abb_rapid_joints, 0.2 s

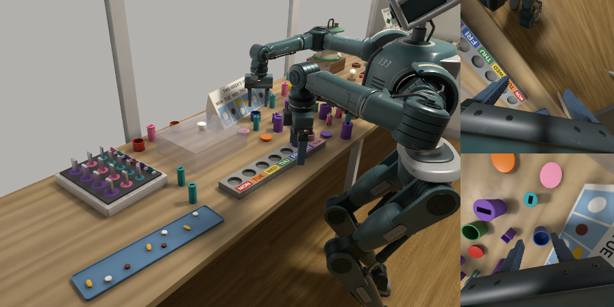R joints 90 41 -93 87 -90 88 -51, 519 -222 86, 0 -2 -100, 99 12 -1, 54. L joints 128 73 -117 122 -75 93 -124, 360 315 181, 0 -1 -100, -17 98 -1, 110. Torso joints 314. Base. Camera 391 1237 685, 14 -86 -50, -99 -17 0
T_ROB_R: MoveAbsJ [90.0,41.3,-92.8,86.9,-90.5,88.0,-51.4], vmax, fine, tool0;
T_ROB_R: g_MoveTo 54.4;
T_ROB_L: MoveAbsJ [128.0,73.1,-116.7,121.5,-75.4,92.7,-123.8], vmax, fine, tool0;
T_ROB_L: g_MoveTo 110.0;
Set_torso [314.4];
Set_base [0.0,0.0,0.0];

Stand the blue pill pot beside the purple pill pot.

T_ROB_R: MoveAbsJ [89.0,41.5,-93.0,84.5,-91.1,86.9,-54.1], vmax, fine, tool0;
T_ROB_L: MoveAbsJ [128.0,73.0,-116.6,121.4,-75.3,92.7,-123.8], vmax, fine, tool0;
Set_base [-0.2,0.1,0.0];
